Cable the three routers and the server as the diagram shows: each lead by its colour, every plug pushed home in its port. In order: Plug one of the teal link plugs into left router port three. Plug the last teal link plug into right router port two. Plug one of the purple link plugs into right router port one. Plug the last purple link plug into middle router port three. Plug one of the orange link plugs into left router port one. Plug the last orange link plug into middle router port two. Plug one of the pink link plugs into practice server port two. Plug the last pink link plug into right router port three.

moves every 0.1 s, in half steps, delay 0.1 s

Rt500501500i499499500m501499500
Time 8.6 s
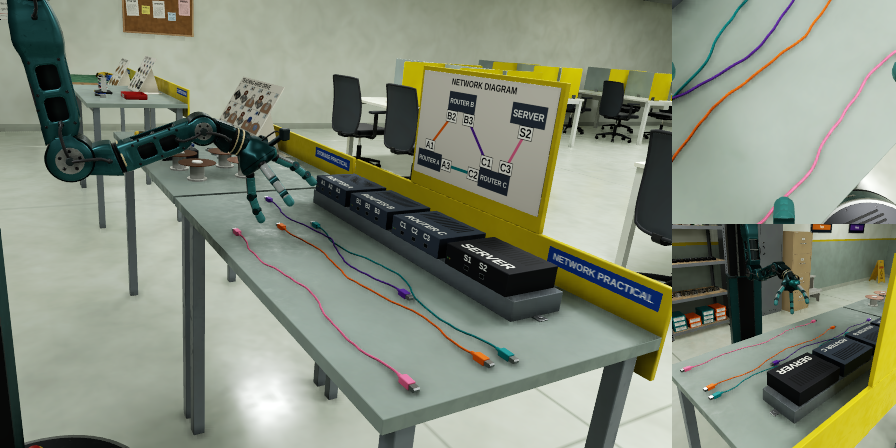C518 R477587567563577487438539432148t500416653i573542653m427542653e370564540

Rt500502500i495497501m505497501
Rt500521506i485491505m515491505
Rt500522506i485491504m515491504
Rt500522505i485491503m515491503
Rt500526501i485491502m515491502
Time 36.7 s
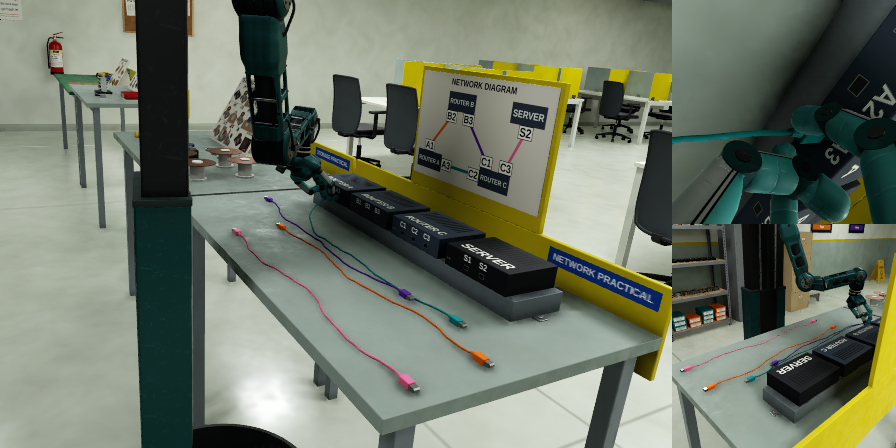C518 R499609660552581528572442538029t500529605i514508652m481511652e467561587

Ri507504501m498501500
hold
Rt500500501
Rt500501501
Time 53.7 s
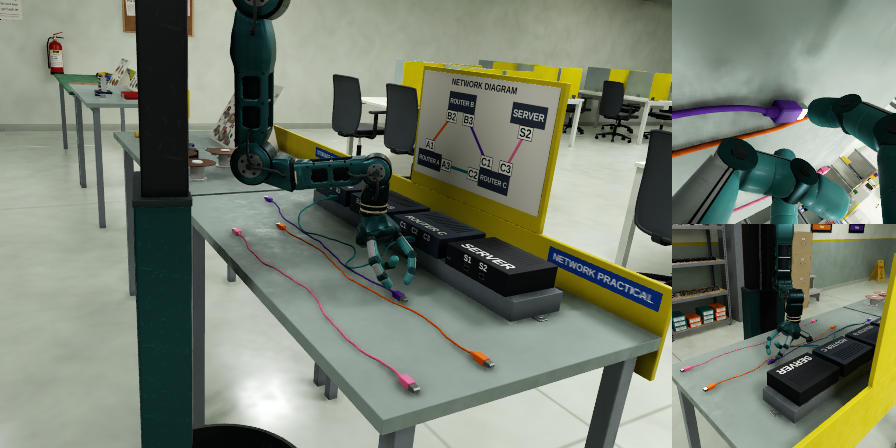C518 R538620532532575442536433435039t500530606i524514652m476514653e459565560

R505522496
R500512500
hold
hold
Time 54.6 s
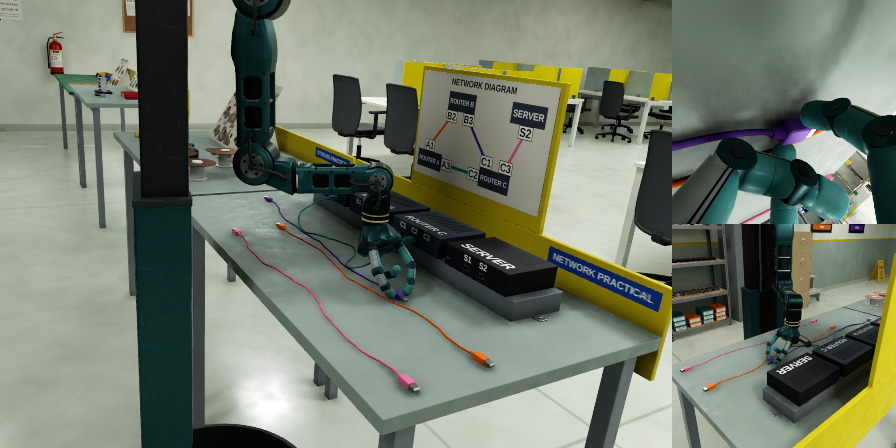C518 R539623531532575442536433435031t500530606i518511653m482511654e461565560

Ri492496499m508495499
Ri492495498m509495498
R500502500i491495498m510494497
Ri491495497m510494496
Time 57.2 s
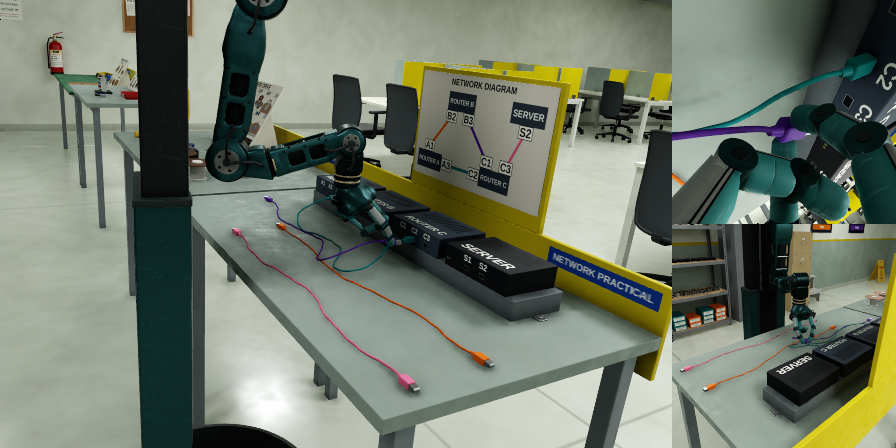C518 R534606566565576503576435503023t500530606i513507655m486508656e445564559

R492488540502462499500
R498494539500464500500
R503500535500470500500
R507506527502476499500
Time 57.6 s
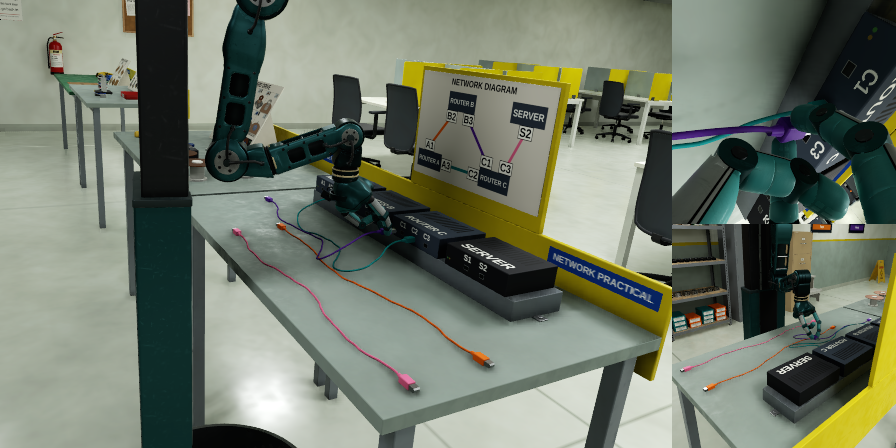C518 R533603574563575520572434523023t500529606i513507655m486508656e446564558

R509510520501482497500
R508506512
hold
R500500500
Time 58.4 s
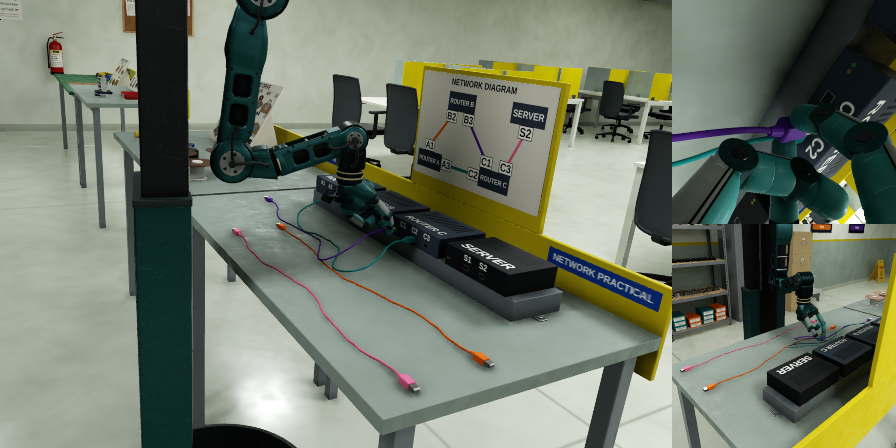C518 R534605579560575529568433532023t500529606i513507655m486508656e448564558

R517524532499500503500
R521514525
R522504516
R518500511
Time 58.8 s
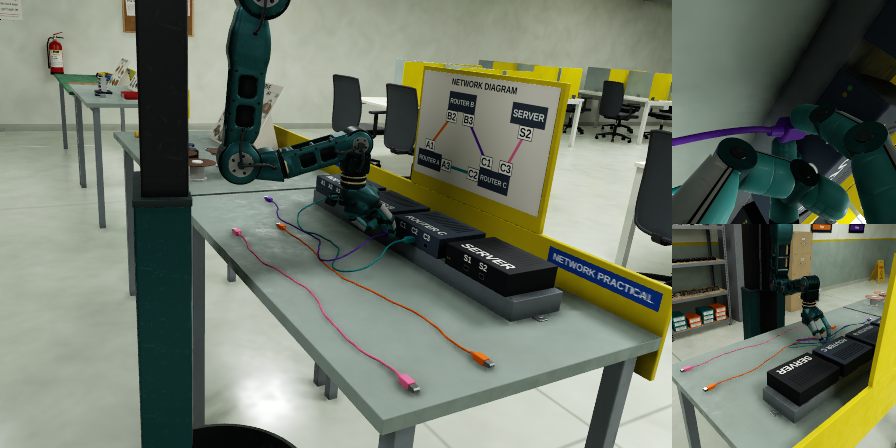C518 R537609585559576528569435532024t500530606i513507655m486508656e452565558

R518500509
R516500510
R518500509
R518500509
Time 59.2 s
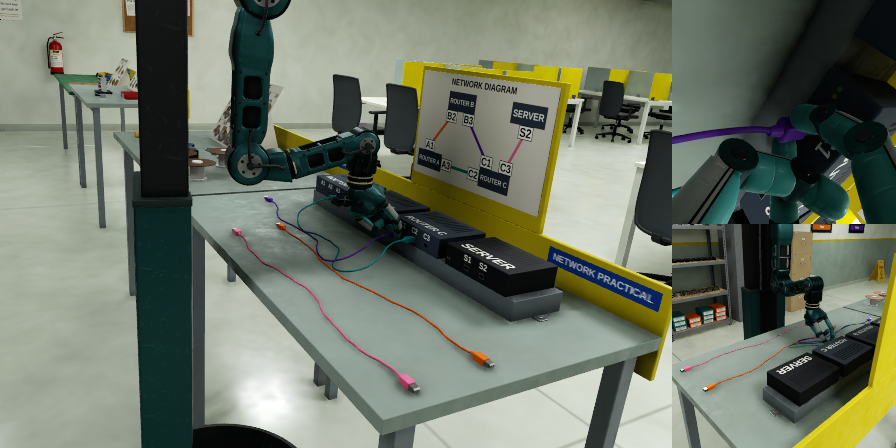C518 R540609587559576528569435532023t500529606i512507655m486508656e456565559

R520500510
R523500511500500500500
R520500510
R517502507
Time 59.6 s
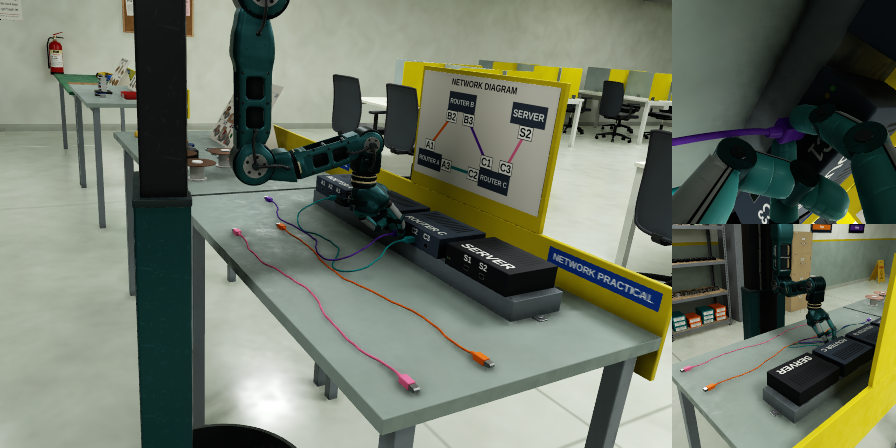C518 R543609588558576528569435532023t500529606i512507655m486508656e459565560

R515500508
hold
hold
hold
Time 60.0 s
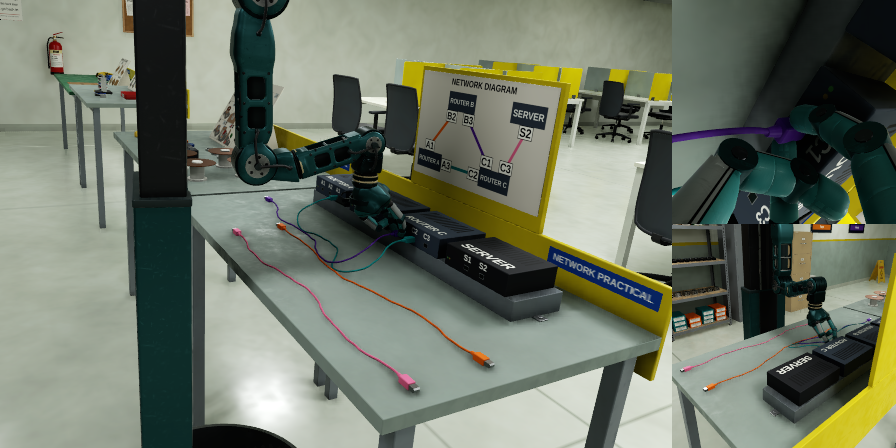C518 R543609588558577527570436532023t500530606i512507655m486508656e460565560

hold
R504500501
R497500497
R497502497
hold
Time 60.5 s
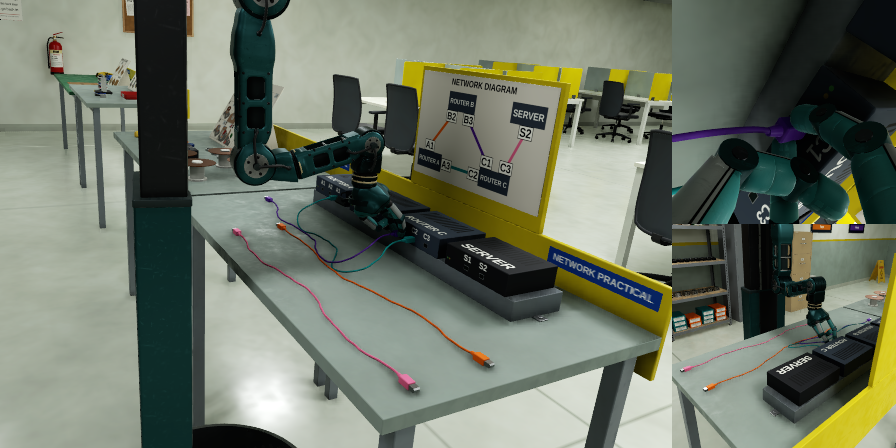C518 R542609588558576528569435532023t500529606i512507655m486508656e459565560

R497500499
hold
Ri507504500m492505500
Rm494504499
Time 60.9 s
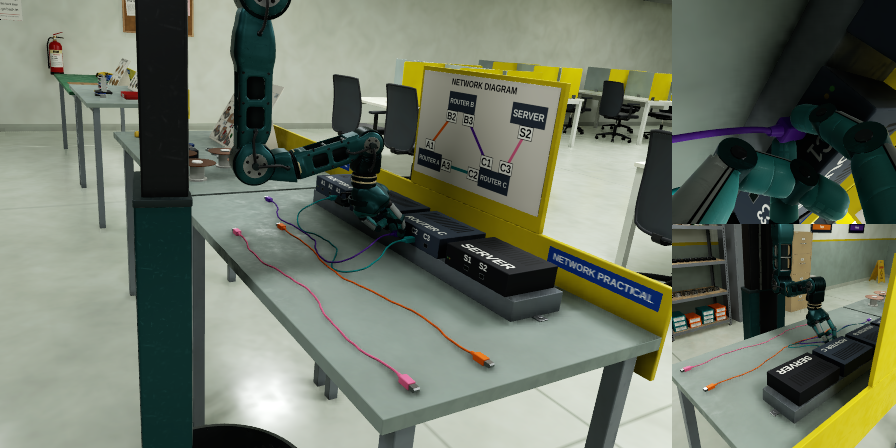C518 R542609588559576528569435532024t500530606i512507655m486508656e458565560

Ri506504499m494504499
Ri507504499m494503499
Rm496502499
Ri504502499m498501499
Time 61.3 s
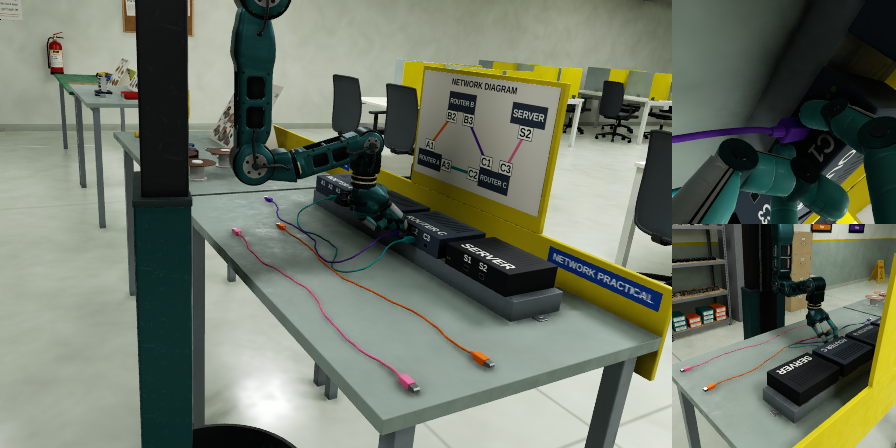C518 R542609588558576528569435532034t500529606i519511654m479512655e458565559

Ri502501499m499500499
Rm500500499
hold
Ri501500499m499500499
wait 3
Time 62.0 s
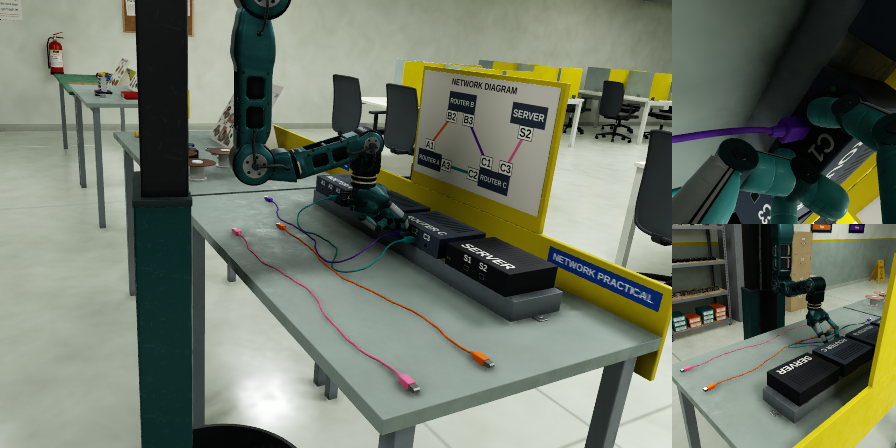C518 R542609588559576528569435532039t500529606i523514652m477514653e458565559

R481486500500492500500
R460474505500482500500
R441472526499472498500
R432480550501466497500
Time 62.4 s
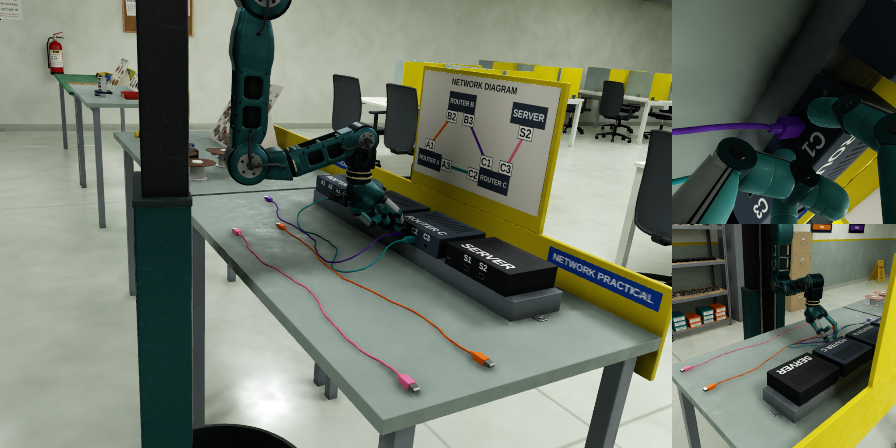C518 R537606589556576532566435538039t500530606i524514652m476514652e455565559

R429488572502462499500
R428498583502460499500
R431504590500458500500
R434506592500458500500
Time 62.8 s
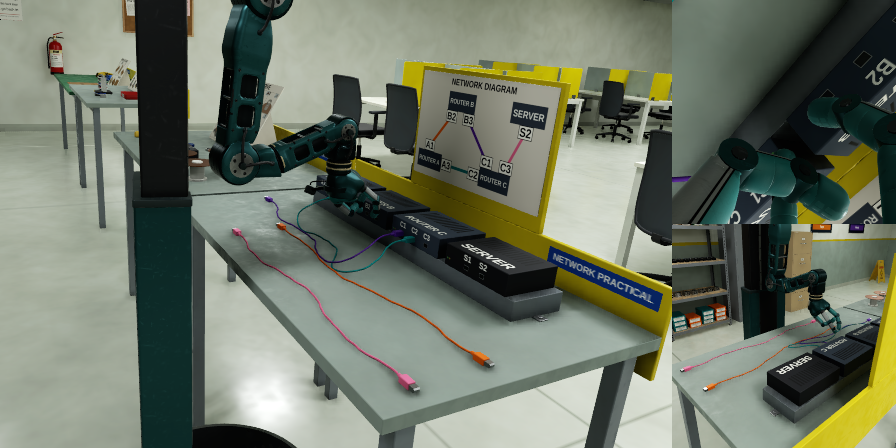C518 R522604604546575546553434554039t500530606i524514652m476514652e450564554

R434506592503460501500
R432506592503460501500
R432508594503458501500
R435508595502458499500
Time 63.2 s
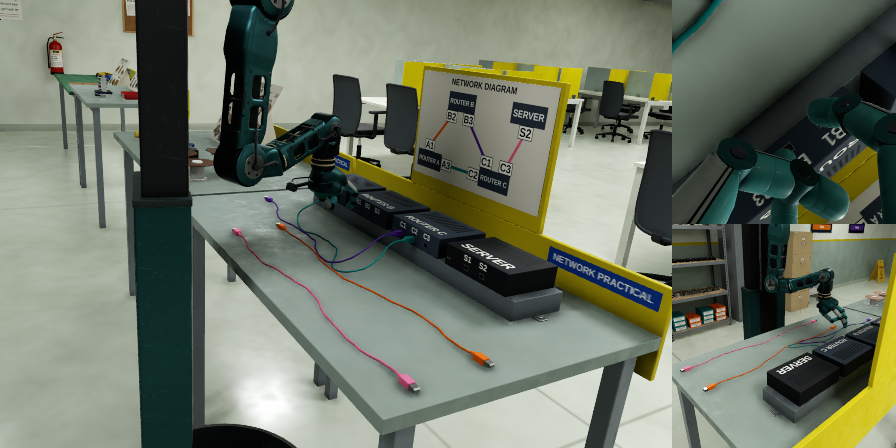C518 R507605623531575558535434567039t500529606i524514652m476514652e453564552

R435508595501460502500
R435508595501460502500
R435508595503460501500
R435508595502460499500
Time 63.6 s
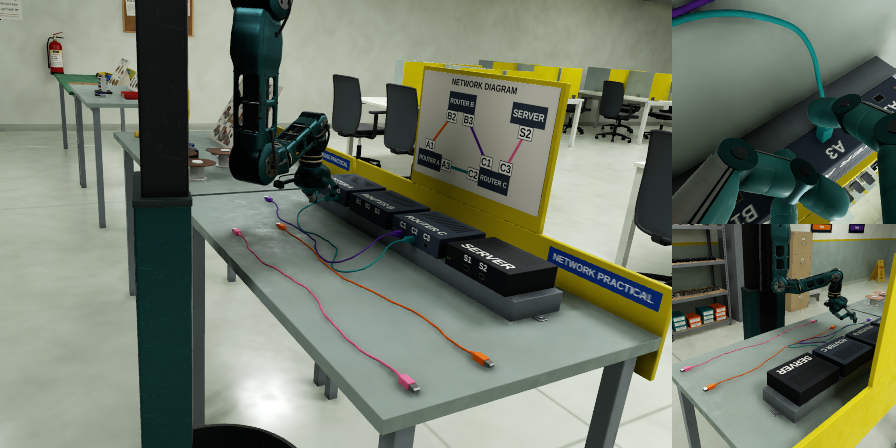C518 R493607643514575564515434574039t500530606i524514652m476514652e460565559

R435508595500460500500
R435508595501460502500
R435508595501460502500
R437508595501460502500
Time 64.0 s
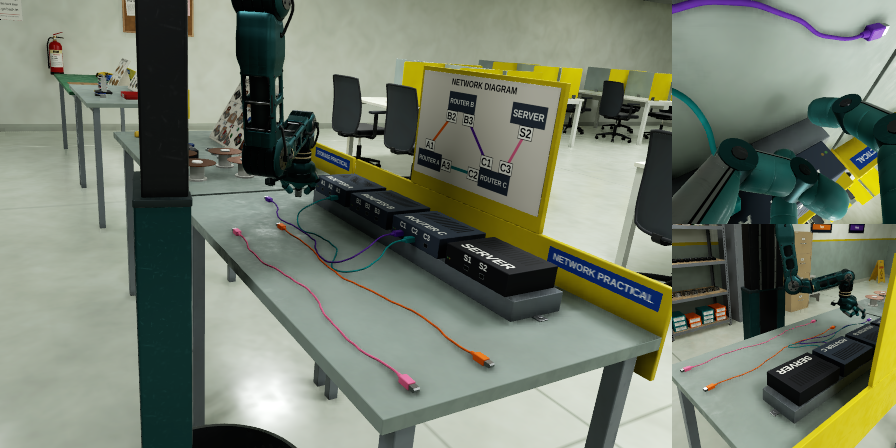C518 R479609662495575566494434575039t500529606i524514652m476514652e464564572

R437508595503460501500
R438510592503460501500
R446512579500464500500
R459514562500468500500
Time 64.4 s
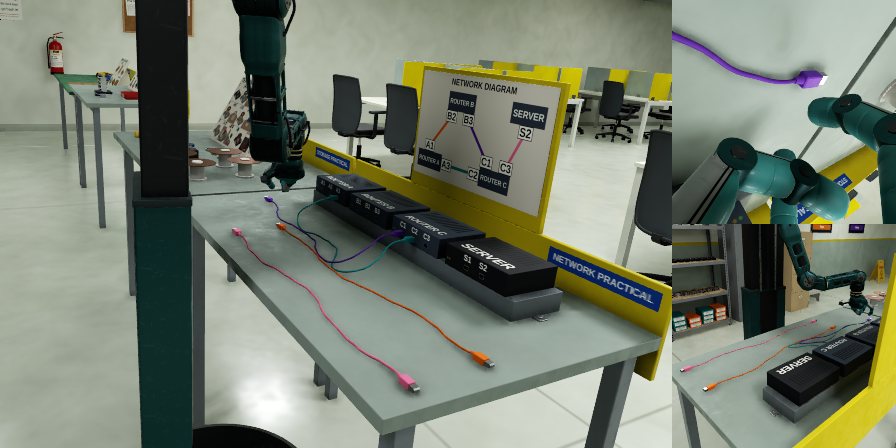C518 R465611681476574563474433569039t500530606i524514652m476514652e465560590

R475516540500476500500
R487514523500482500500
R494508508
hold
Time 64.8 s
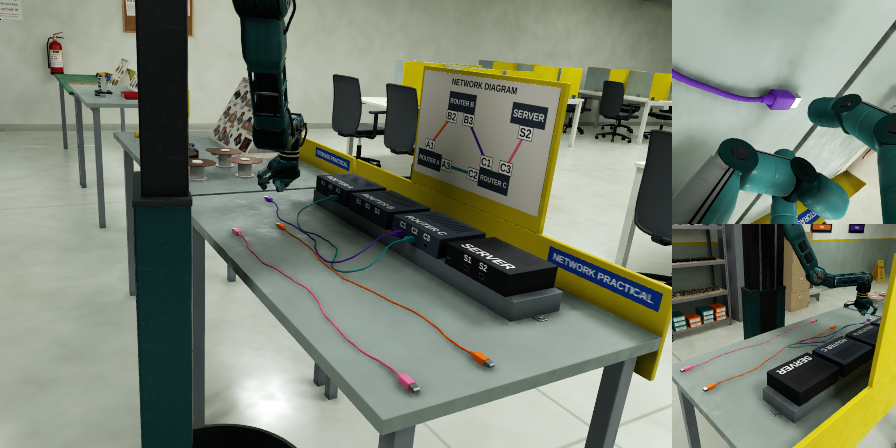C518 R460614689467575558463433565039t500529606i524514652m476514652e465554601

hold
R500500500
R499502503
R495512510
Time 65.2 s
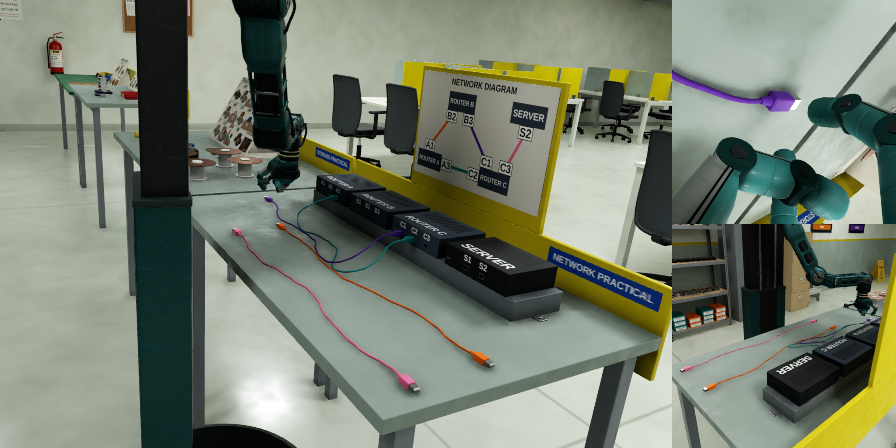C518 R460614689467574558463433565039t500530606i524514652m476514652e465554602

R490524516
R491534518
R493534517
R495530510
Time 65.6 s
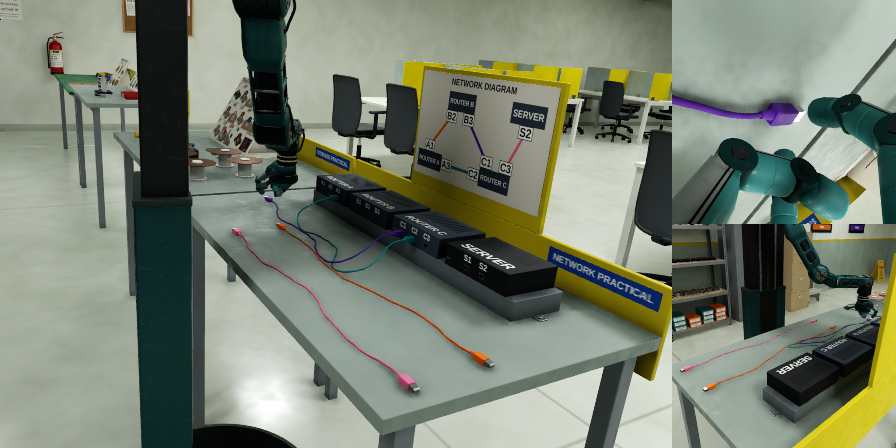C518 R458619692467574558463433565039t500530606i524514652m476514652e465552605

R497522505
hold
R500502500
hold
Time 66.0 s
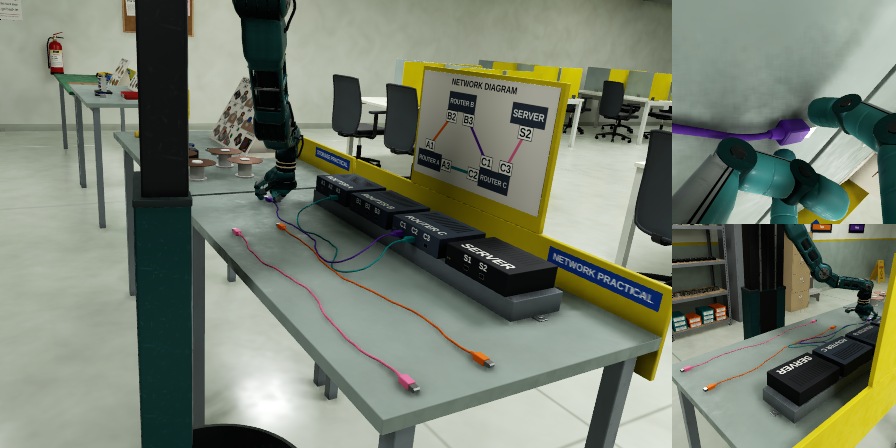C518 R457623693467574558463433565039t500529606i524514652m476514652e465550608

hold
Ri494496501m506496501
hold
Ri494496501m506496501
Ri494496501m506496501
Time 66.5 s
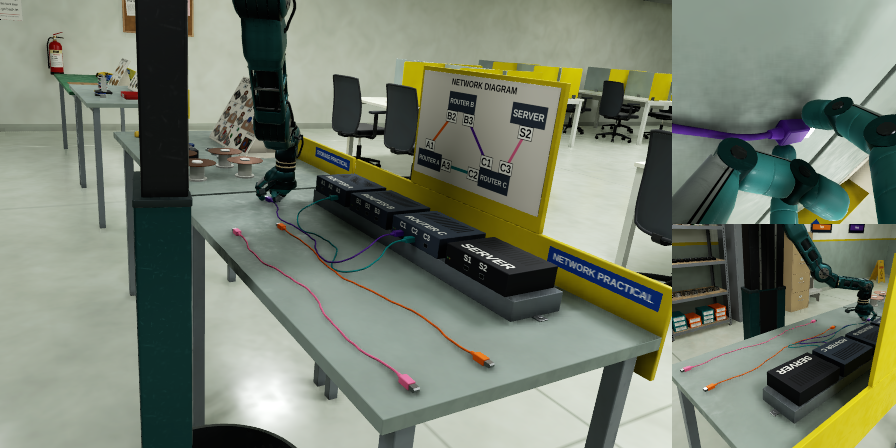C518 R457623693467574558463433565032t500530606i519511653m481511654e465550608

Ri494496500m507496500
Ri492496499m508495499
Ri491495498m509495498
Rm510494497
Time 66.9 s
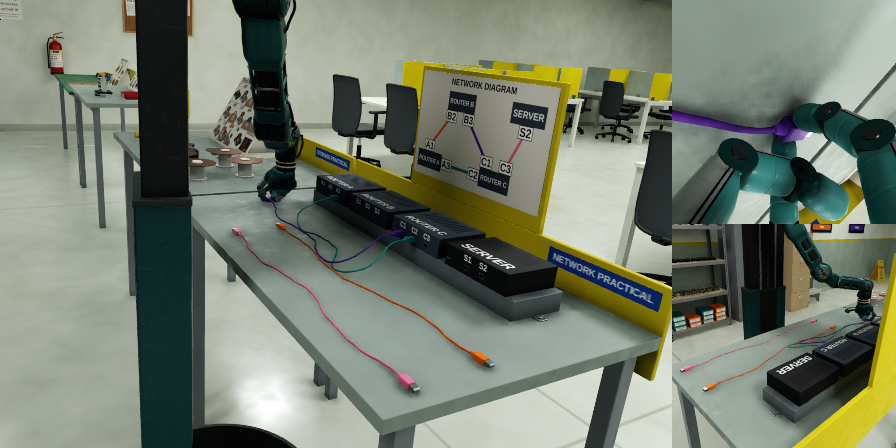C518 R457623693467574558463433565024t500529606i514508655m486508655e465550608

Ri491495497m510494496
Ri490494496
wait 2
R504488492500510500500
R510476480500518500500
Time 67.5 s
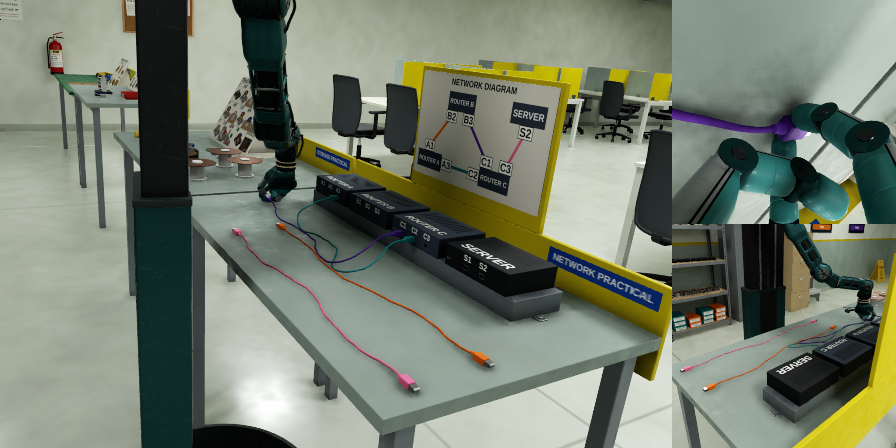C518 R458623693467574558463433565023t500529606i514508656m487508656e465551608

R522468459502528499500
R535472442502534499500
R544478429500538500500
R549484425500540500500
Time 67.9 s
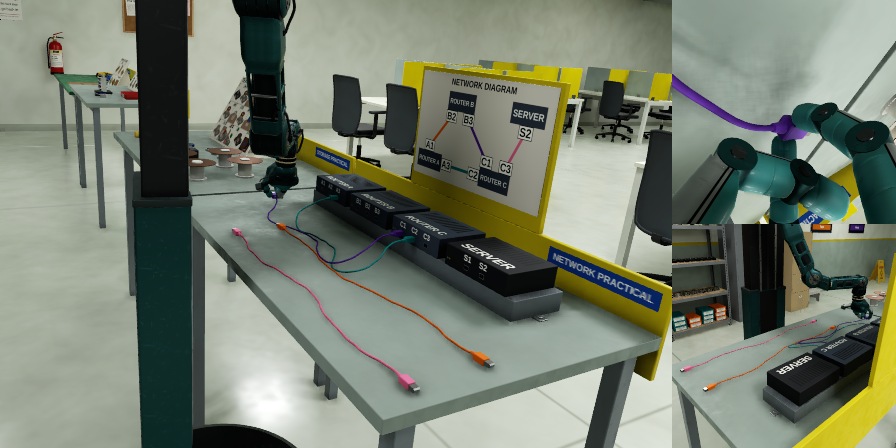C518 R463617684480574564477433571024t500530606i514508656m487508656e464557596

R550488422500542500500
R550490422500540500500
R550490422500540500500
R550490422500540500500
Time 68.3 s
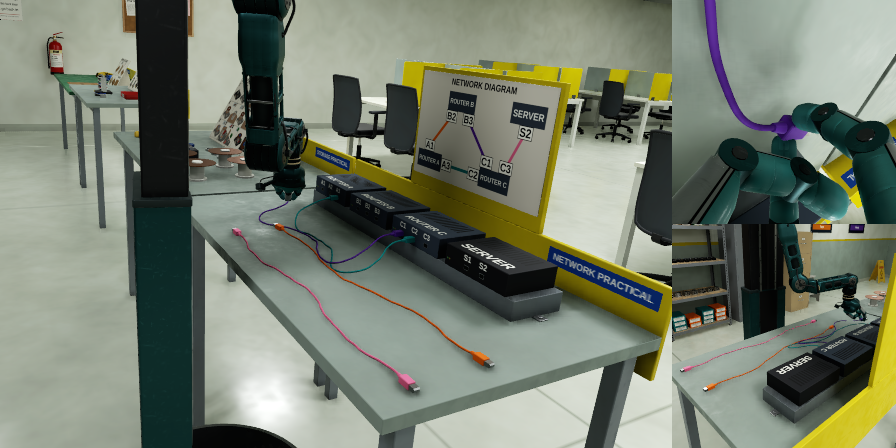C518 R474614668499574567498433574024t500529606i514508656m487508656e464563580

R550490422500540500500
R551492424500540500500
R551492424500542500500
R549492425500540500500
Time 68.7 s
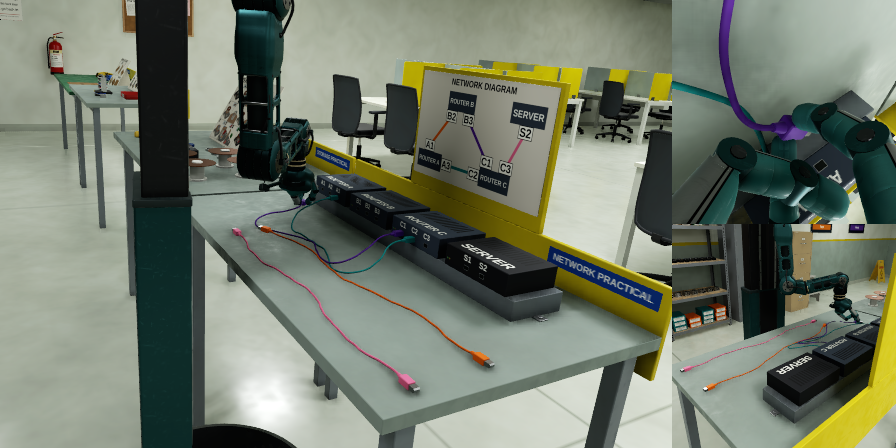C518 R485612652518574564520433572024t500530606i514508656m487508656e462565566

R549492425500540500500
R551492426500540500500
R551494426499542498500
R552494428499540498500
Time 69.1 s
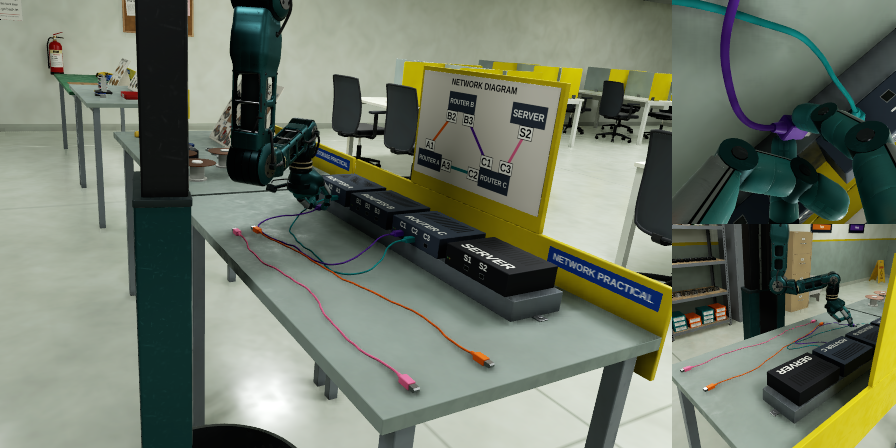C518 R496611636535574557540433563024t500530606i514508656m487508656e459565555

R550494429500540500500
R553492430500540500500
R549496437499536498500
R546498449499532498500
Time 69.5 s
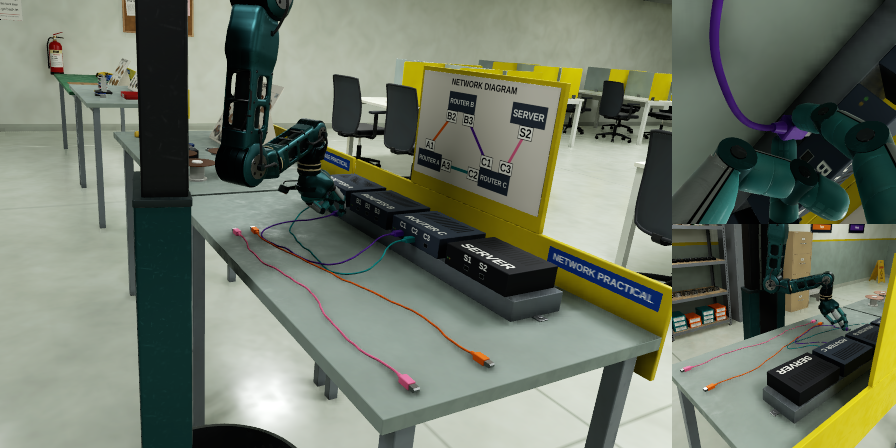C518 R507609621550574545556433549024t500529606i514508656m487508656e454564550

R539500464500526500500
R532500477498518501500
R520500489497510499500
hold
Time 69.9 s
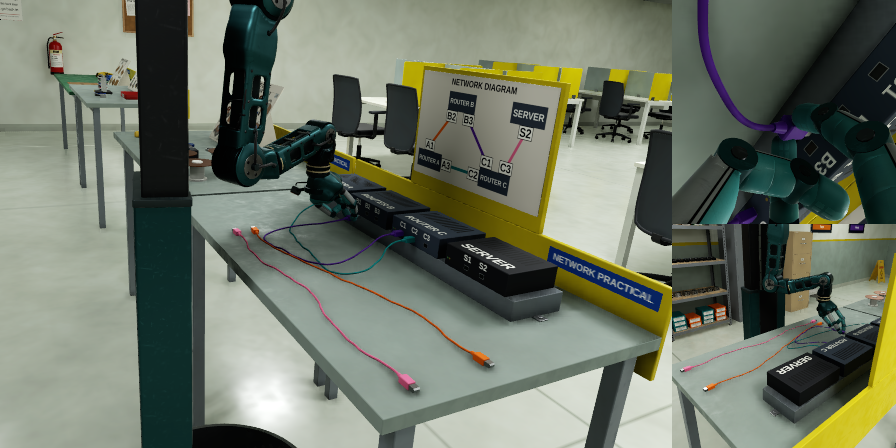C518 R515609614556575536563434540024t500530606i514508656m487508656e452564550

hold
hold
R515498487499500503500
R530498477497500505500
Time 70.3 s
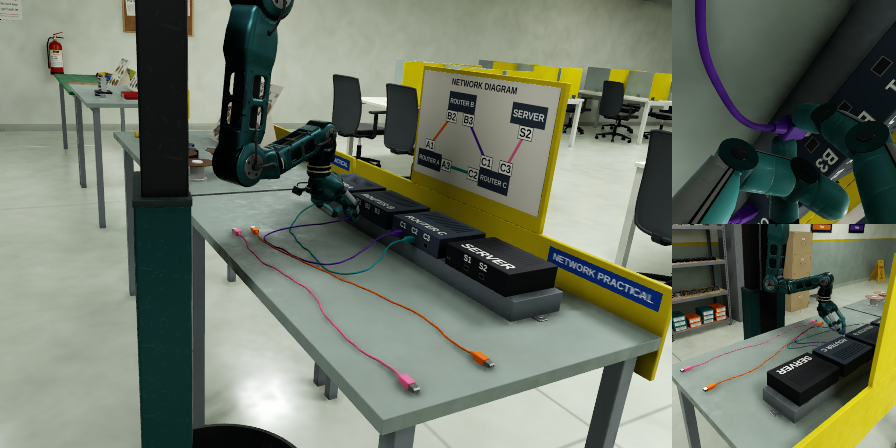C518 R516609614557575535563433540023t500529606i514508656m487508656e453564550

R539498483497500505500
R534498495
R527498504
R520498508
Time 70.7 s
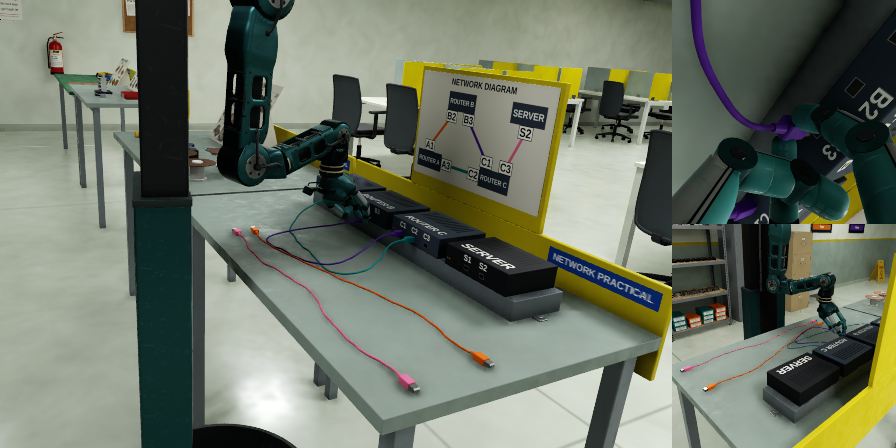C518 R523609611555577534565436541024t500530606i514508656m487508656e454565554

R518500509
R518500509
R518500509
R518500509
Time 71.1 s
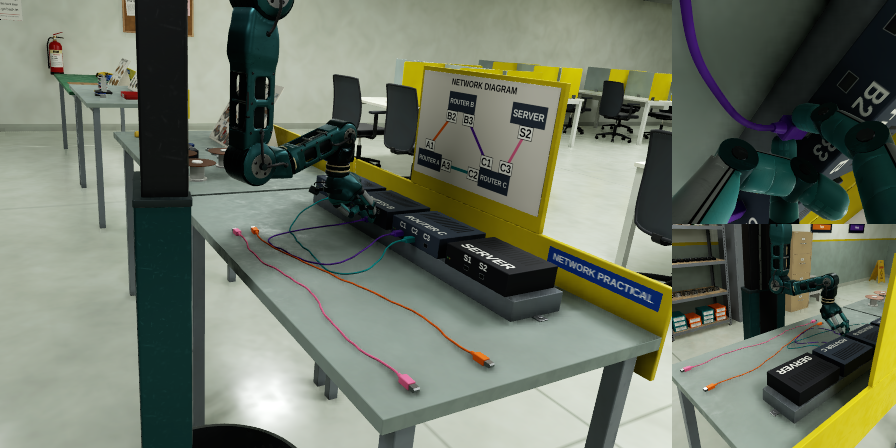C518 R526609613555577534565436541023t500529606i513508656m487508655e457565557

R521500512500500500500
R521500512
R518500511
R516502510
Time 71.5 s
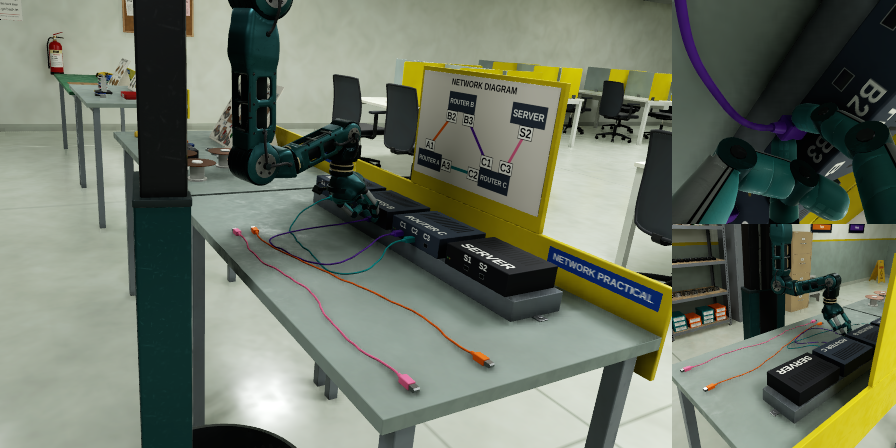C518 R528609614554577533565436541023t500530606i513508655m487507655e460565560

R513500508
hold
hold
hold
R503500503
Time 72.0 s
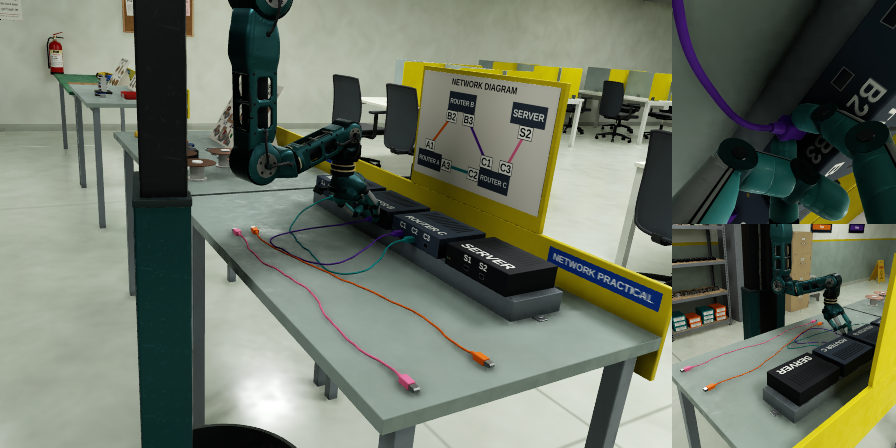C518 R529609614554577533565436541023t500530606i513508655m487507655e460565560

R496500499
R495500497
R496500499
hold
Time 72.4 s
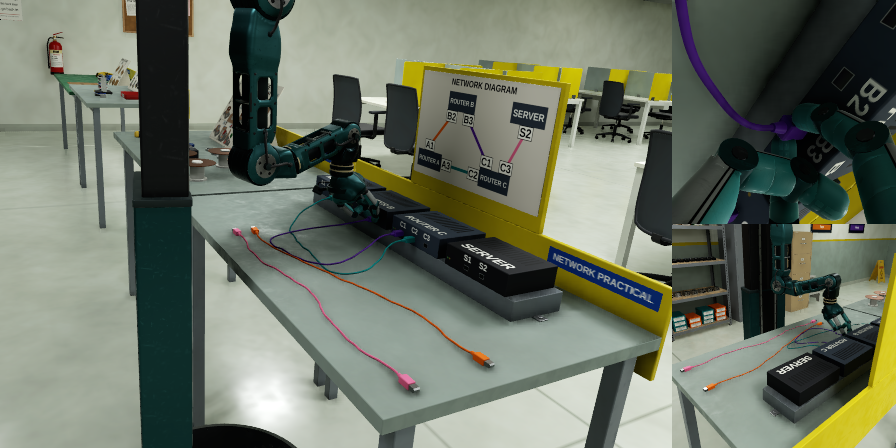C518 R528609614555577534565436541023t500529606i514508656m487508655e459565559

hold
Ri507504500m494504499
Ri506504499
Ri506504499m494504499
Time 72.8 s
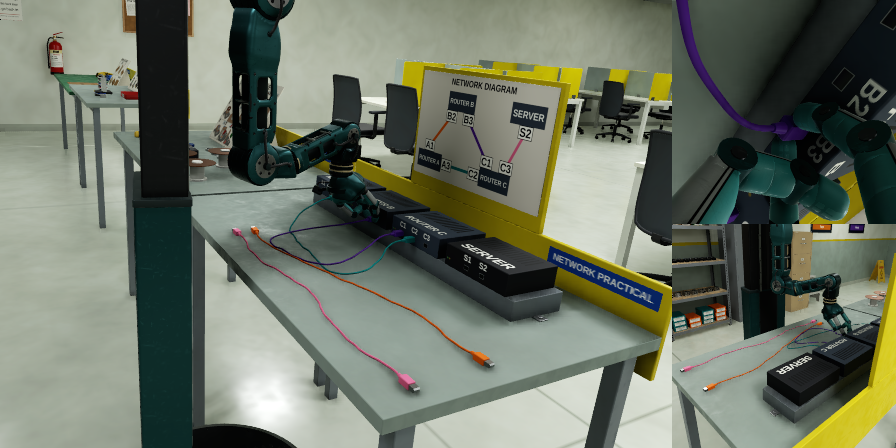C518 R528609614555577534565436541027t500530606i516509655m484509655e459565559

Ri506504500m492505500
Ri504502499m495503499
Ri503502499
Ri502501498
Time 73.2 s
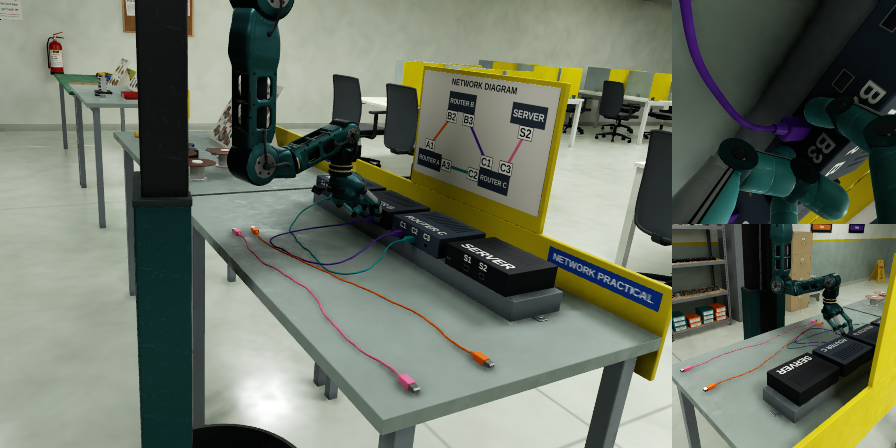C518 R528609614555577534565436541037t500529606i522513654m477513654e459565559

Rm500500499
Rm500500499
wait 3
R483488493500494500500
R465476489502486499500
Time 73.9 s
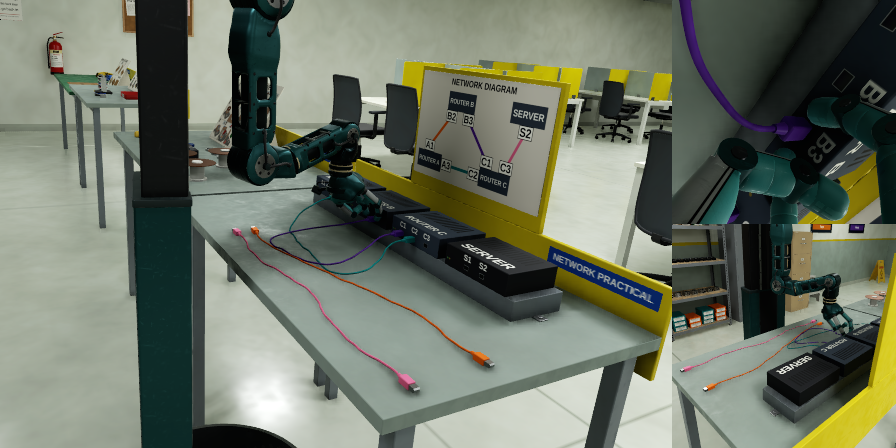C518 R528609614555577534565436541039t500529606i524514653m477513653e459565559

R447478492500476500500
R437490500500470500500
R432502510498466501500
R434510516497464503500
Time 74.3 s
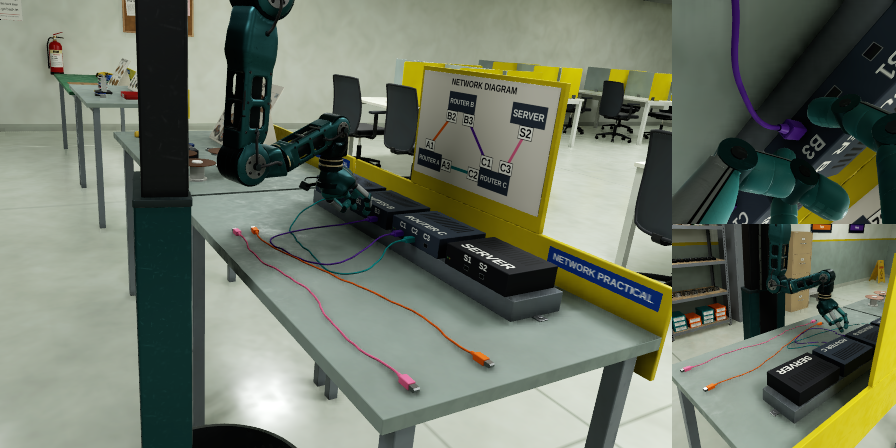C518 R518605613549577541558436550039t500530606i524514653m477513653e453564553

R437512519497462503500
R437514519497462503500
R436512517495462504500
R437510513495462504500
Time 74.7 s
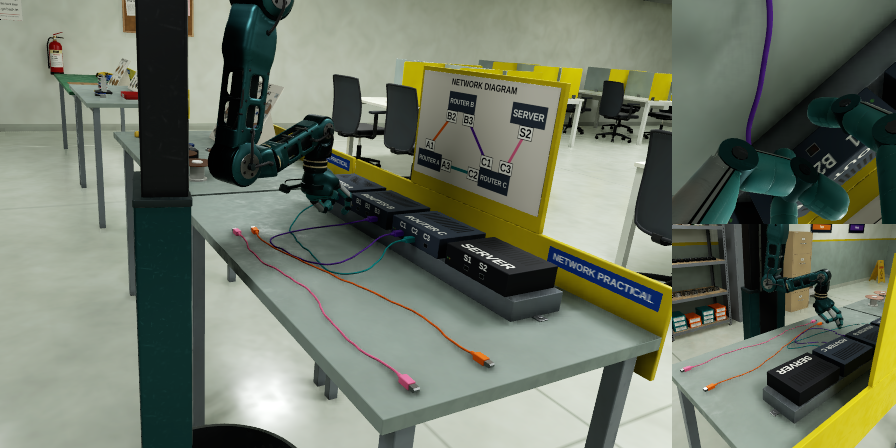C518 R504607617536578551544438565039t500529606i524514653m477513653e451564548

R437508508497462503500
R437508506497462503500
R435506502497464503500
R436506498496464501500
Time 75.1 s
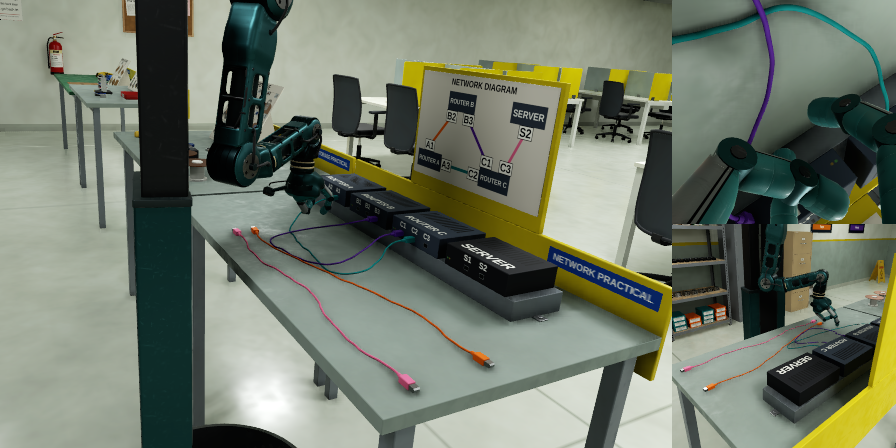C518 R490609619520581556526441577039t500530606i524514653m477513653e451563544

R437504494496462501500
R437504489496462501500
R437502483498462501500
R436502479498462501500
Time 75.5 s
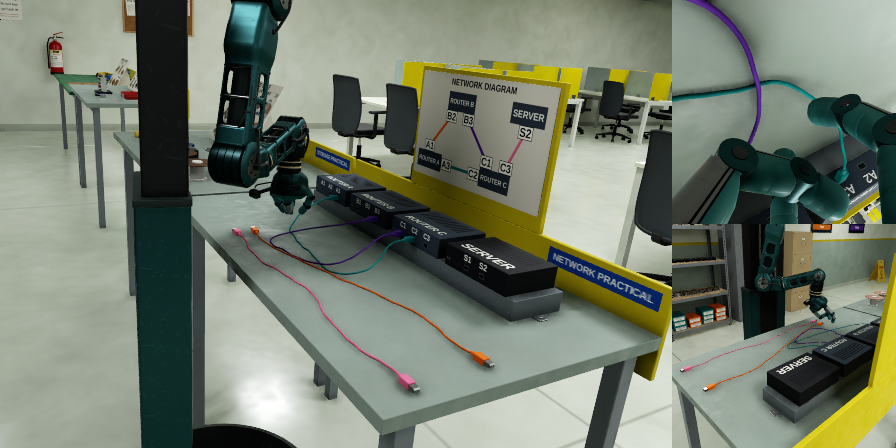C518 R477610618504582557505443582039t500529606i524514653m477513653e452562538

R437502477499462503500
R441504475499464503500
R452508476500468500500
R462510481500472500500
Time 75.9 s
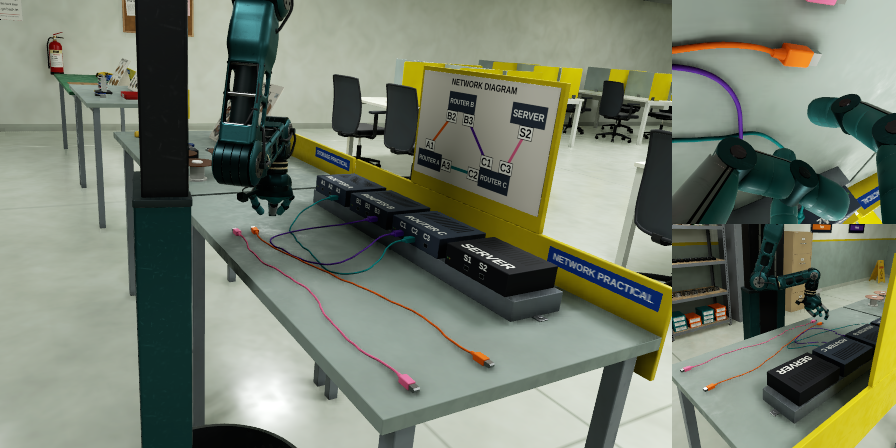C518 R463611613489583555483444581039t500529606i524514653m477513653e455560531

R475512487501478502500
R485512494501484502500
R495508497
hold
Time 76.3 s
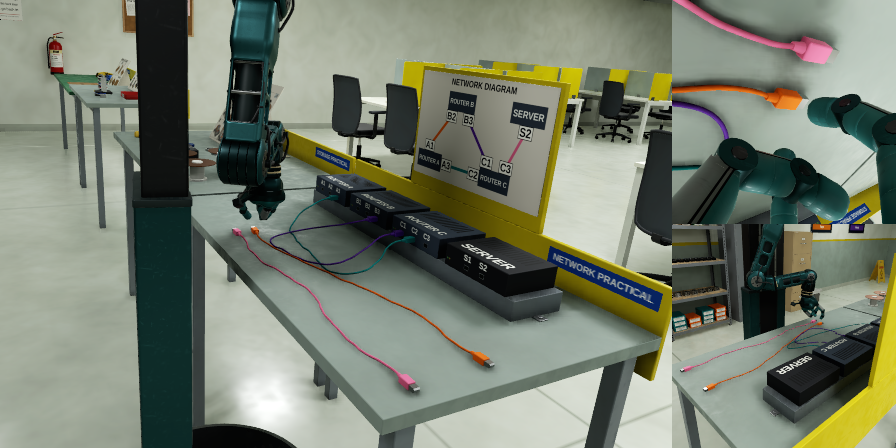C518 R457613610480583552470444577039t500530606i524514653m477513653e457559527

R500502500500500500500
R500500500
R501502502
R497512509
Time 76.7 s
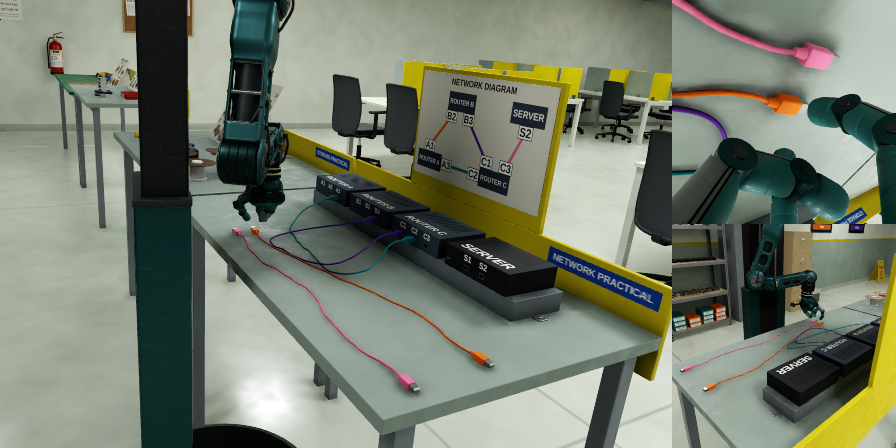C518 R457614609479583552469444577039t500529606i524514653m477513653e457558527

R494524519
R492532521
R493536517
R495532510500502500500
